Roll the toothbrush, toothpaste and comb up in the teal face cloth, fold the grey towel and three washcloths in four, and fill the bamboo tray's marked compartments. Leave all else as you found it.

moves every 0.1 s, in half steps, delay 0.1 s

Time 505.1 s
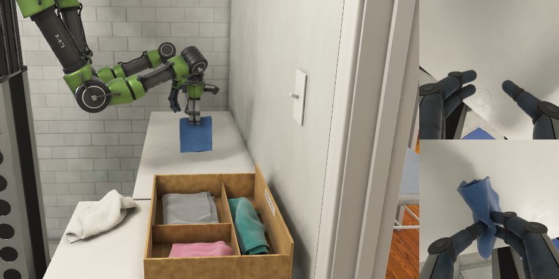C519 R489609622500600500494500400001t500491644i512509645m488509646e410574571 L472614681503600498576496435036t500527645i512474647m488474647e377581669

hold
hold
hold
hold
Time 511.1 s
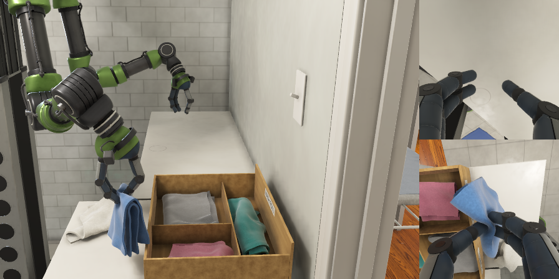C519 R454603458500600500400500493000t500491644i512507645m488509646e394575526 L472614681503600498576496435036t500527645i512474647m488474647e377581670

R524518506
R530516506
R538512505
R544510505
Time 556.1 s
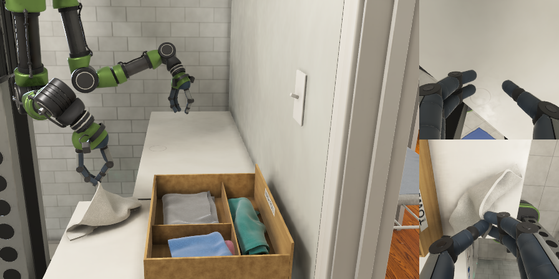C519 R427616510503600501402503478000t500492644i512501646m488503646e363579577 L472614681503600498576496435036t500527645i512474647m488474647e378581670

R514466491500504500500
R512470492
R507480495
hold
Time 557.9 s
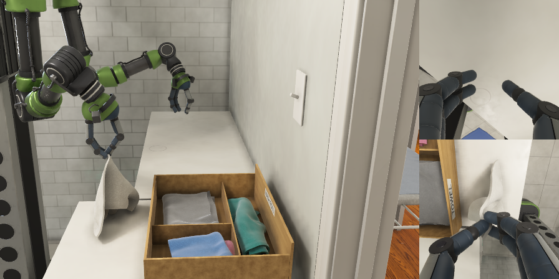C519 R435596509503600501402503480000t500492644i512501646m488503646e369581565 L472614681503600498576496435036t500527645i512474647m488474647e378581670

R529462510500496500500
R529468521500494500500
R530470533501494499500
R531472549501492499500
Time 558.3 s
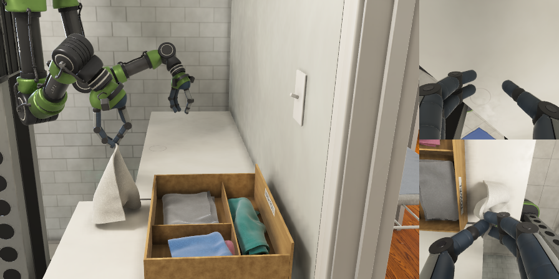C519 R440590510503600500403503478000t500492644i512501646m488503646e373582560 L472614681503600498576496435036t500527645i512474647m488474647e377581670

R531474564501490499500
R532478575500488500500
R531480579500488500500
R529480581501486499500
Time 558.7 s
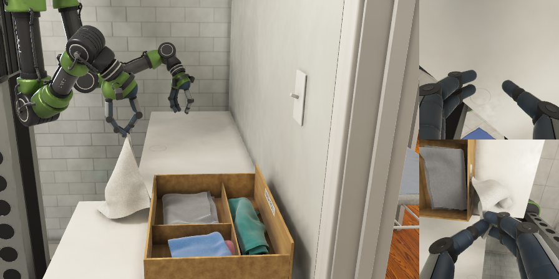C519 R446585520503600501404503473000t500492644i512501646m488503646e373582559 L472614681503600498576496435036t500527645i512474647m488474647e377581670

R528482577501486499500
R525484577501484499500
R525486577501484499500
R522486580501482499500
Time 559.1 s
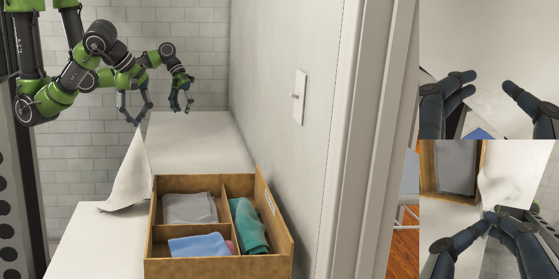C519 R451582534503600501407503465000t500492644i512501646m488503646e373582558 L472614681503600498576496435036t500527645i512474647m488474647e377581670

R521486581501480499500
R522486582500480500500
R524486581500480500500
R528484579501480499500
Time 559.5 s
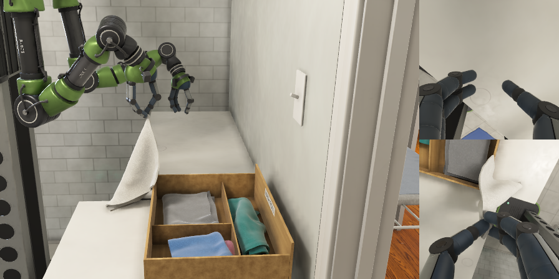C519 R455580548503600501411503454000t500492644i512501646m488503646e375582557 L472614681503600498576496435036t500527645i512474647m488474647e377581670

R528484574503482500500
R518486552503486500500
R508492526
hold
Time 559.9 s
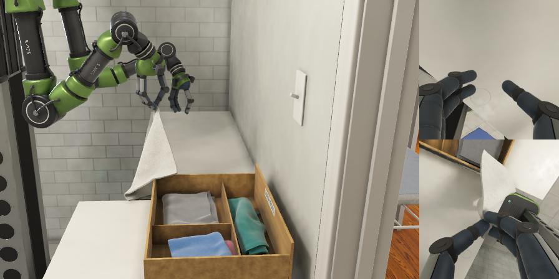C519 R460578560503600501416503445000t500492644i512501646m488503646e381582556 L473614681503600498576496435036t500527645i512474647m488474647e377581670

hold
hold
hold
hold
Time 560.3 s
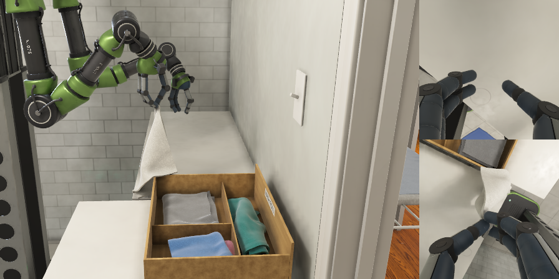C519 R460578561503600502417504444000t500492644i512501646m488503646e381582556 L472614681503600498576496435036t500527645i512474647m488474647e377581670

hold
R511492524500494500500
R525484547499488499500
R534476566499482499500
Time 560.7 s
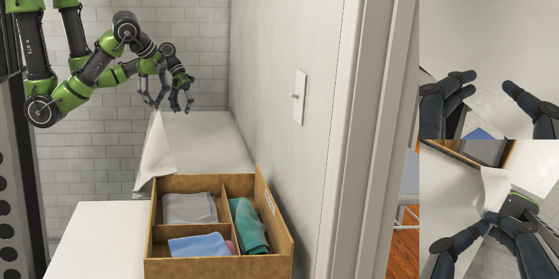C519 R461577562503600502417504444000t500492644i512501646m488503646e382582556 L472614681503600498576496435036t500527645i512474647m488474647e377581670

R540474572500480500500
R540474572500480500500
R542474570500482500500
R539474570501482499500
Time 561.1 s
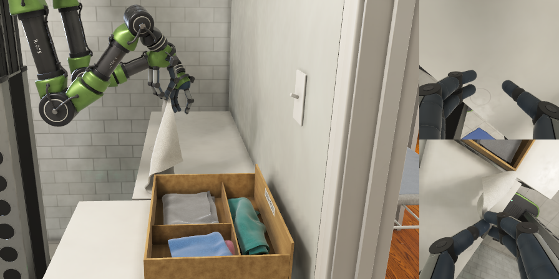C519 R467574574503600502424503435000t500492644i512501646m488503646e393580557 L473615681503600498576496435036t500527645i512474647m488474647e377581670

R537474569501482499500
R537476569503480500500
R537478569503480500500
R536480568501482499500
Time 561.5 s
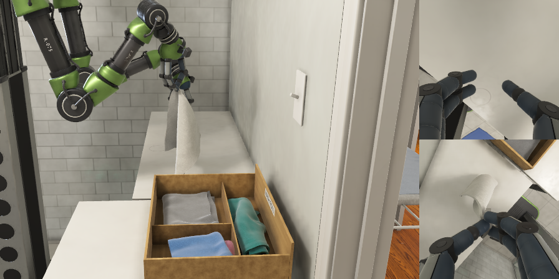C519 R474569586503600502432503427000t500492644i512501646m488503646e403578561 L472614681503600498576496435036t500527645i512474647m488474647e377581669

R534480566500482500500
R533480565500482500500
R533480562501482499500
R531482561501484499500
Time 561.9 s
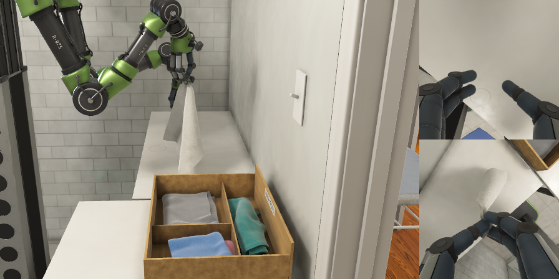C519 R481566597502600502440503420000t500492644i512501646m488502646e412574566 L472614681503600498576496435036t500527645i512474647m488474647e377581669

R530484559501484499500
R528484558501484499500
R527486557501484499500
R527486554500486500500
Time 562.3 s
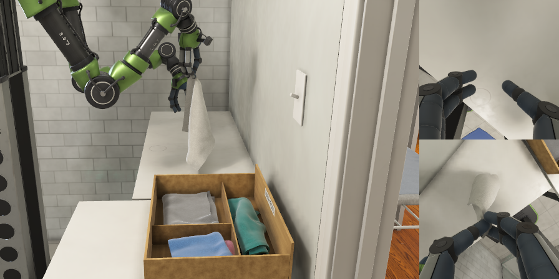C519 R486564608502600503448503415000t500492644i512501646m488502646e419570572 L472614681503600498576496435036t500527645i512474647m488474647e377581669

R525486553500486500500
R524486548500486500500
R523488546501486499500
R520490543501488499500
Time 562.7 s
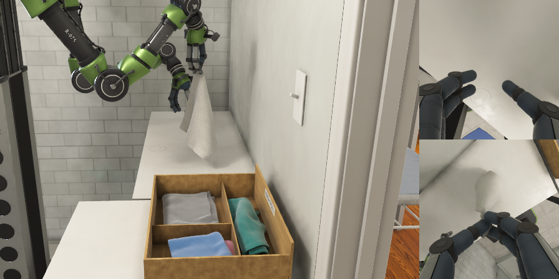C519 R491562617501600502456503410000t500492644i512501646m488502646e425566576 L472615681503600498576496435036t500527645i512474647m488474647e377581669

R520490540501488499500
R517490537501490499500
R516490533500492500500
R510494522500494500500
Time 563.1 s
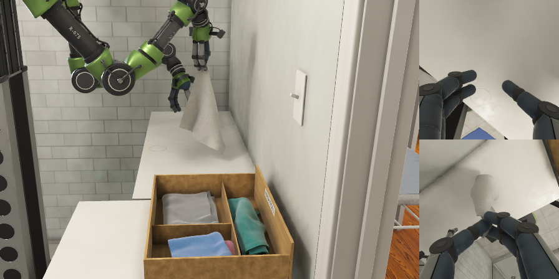C519 R495560625502600503462503407000t500492644i512501646m488502646e428562580 L472614681503600498576496435036t500527645i512474647m488474647e377581669

hold
hold
hold
hold
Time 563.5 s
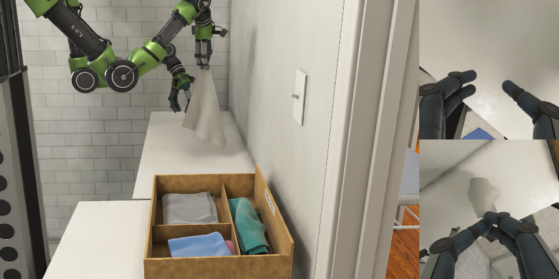C519 R497560628501600503465503407000t500492644i512501646m488502646e430560582 L472615681503600498576496435036t500527645i512474647m488474647e377581669

R497498497
hold
R497498497
hold
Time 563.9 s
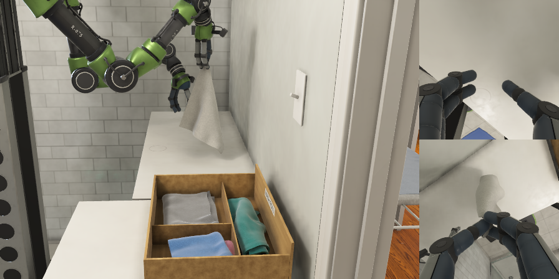C519 R496560628501600503465503407000t500492644i512501646m488502646e430560582 L472614681503600498576496435036t500527645i512474647m488474647e377581669

hold
hold
hold
hold
